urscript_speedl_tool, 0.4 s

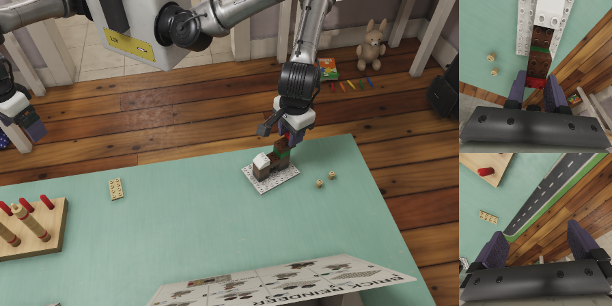R -521 610 590, 0 100 0, -85 0 52, 94. L 121 684 600, 0 100 1, -52 -1 86, 31. Base. Camera 805, -4 78 62, 100 5 0

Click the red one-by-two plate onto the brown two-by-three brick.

speedl(in_tool([0.000, 0.000, 0.000, 0.00, 0.00, 0.00]), a=5) # right
rq_move(0) # right
speedl(in_tool([0.000, 0.000, 0.011, 0.00, 0.00, 0.00]), a=5) # left
rq_move(254) # left
set_base([0.000, 0.000, 0.000])
